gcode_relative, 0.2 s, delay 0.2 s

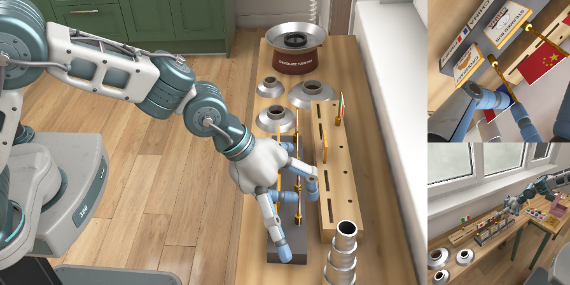R 594 8 125, 53 5 -85, 85 -4 53, 13, tips 0 7 146, 124 0 137, 0 39 158, -126 0 136. Camera 588 -527 729, -18 74 -65, 98 14 -10

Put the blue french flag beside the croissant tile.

G91 G1 X2.7 Y0.4 Z27.3 A0.0 B0.0 C0.0 S12.8
